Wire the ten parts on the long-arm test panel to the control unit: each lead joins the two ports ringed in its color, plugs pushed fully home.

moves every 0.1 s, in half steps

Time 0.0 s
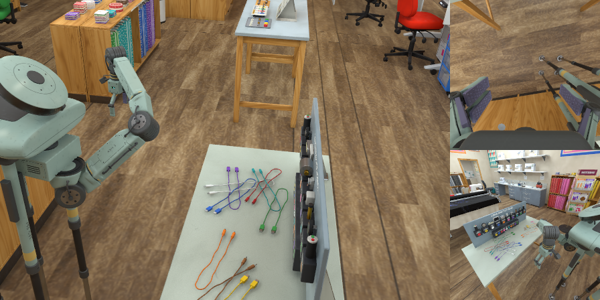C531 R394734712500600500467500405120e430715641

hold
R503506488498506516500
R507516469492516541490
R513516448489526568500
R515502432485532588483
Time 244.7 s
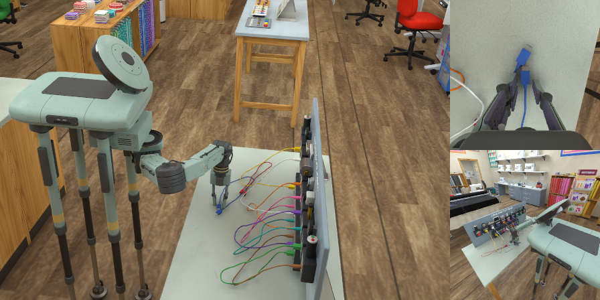C531 R503812656499599486400500509029e460736588

R500504500500500500471
hold
hold
hold
hold
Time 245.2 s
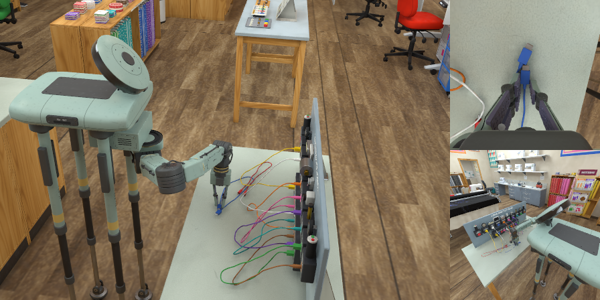C531 R504813657500599486400501509017e460736588

hold
hold
hold
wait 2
R498470500498498502500
R498432500498496502500
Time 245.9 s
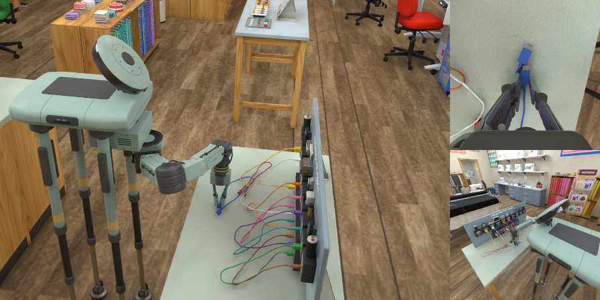C531 R503812657499599486400500509016e459735588

R501394504500494502500e477458509
R501372508500490502500e478450515
R502364514500486500500
R503362520500484500500
R504364526502482498500
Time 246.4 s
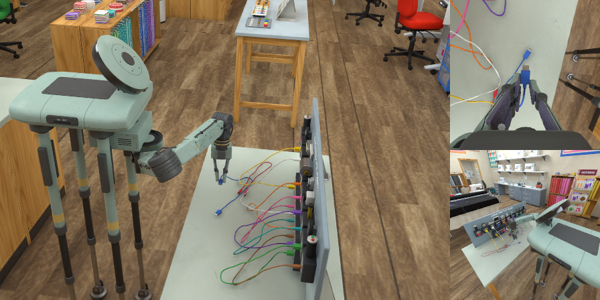C531 R504782659501599486400501500016e455724592

R504364532505482491500
R507364535512482482500
R507366535518484473500
R507364537523484464500
R507368535525484460500e484492500
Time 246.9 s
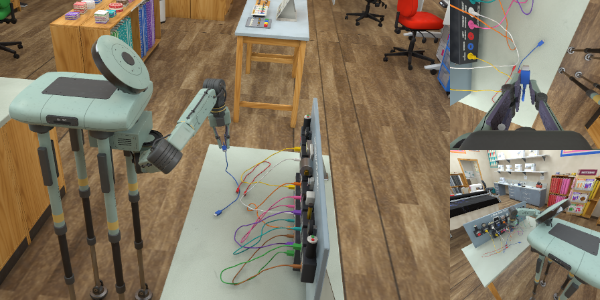C531 R506743668521598500403521485016e454719595

R509362537526482456500
R509362537524484454500
R507364537524486454500
R507362537524486452500
R509360537523486450500e497488508
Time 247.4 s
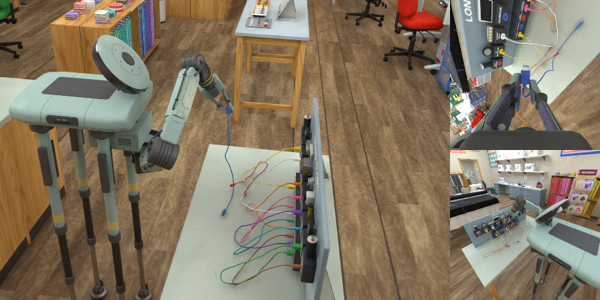C531 R508711677553582522420557481016e453716596

R509362537521488451500
R507360537521490449500
R505360538521490447500
R507360535521492447500e502482514
R507360533519494449500e523486521
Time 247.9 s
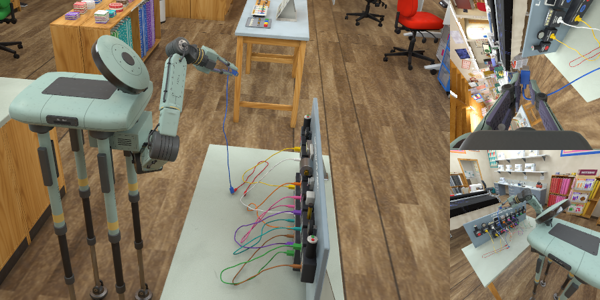C531 R510674686579546541455588488016e453711600

R504356532515494449500e577492544
R504364518514496454500e614502563
R504386473509498462500e580512539
R499422423502500471500
R494470386493500479500
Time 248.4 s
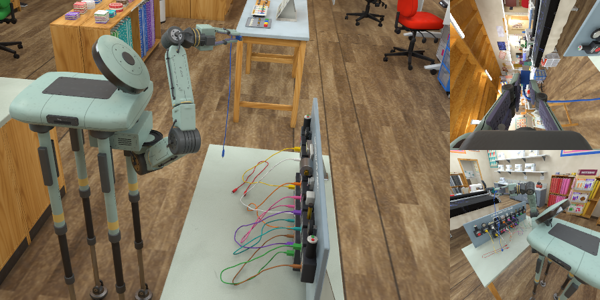C531 R511640684588507547494600496016e470712609

R494518374488498488500
R496542369483498494500
R494548368480500499500e482562446
R492548370476500503500e473552453
R492550372475498506500e472542461
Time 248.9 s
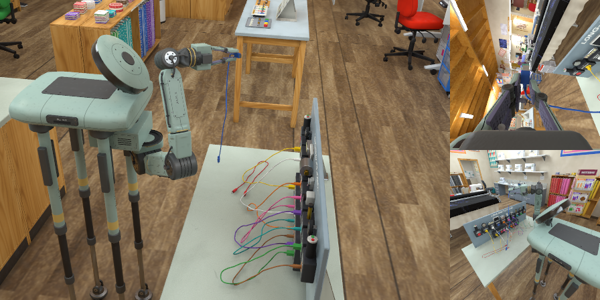C531 R509647653588508547500599483016e467729595

R497554377473498510500e461536463
R501558389473498512500e442528462
R505560417475498512500e436524464
R514568441476498513500e447524471
R528590472470496518500e454522476
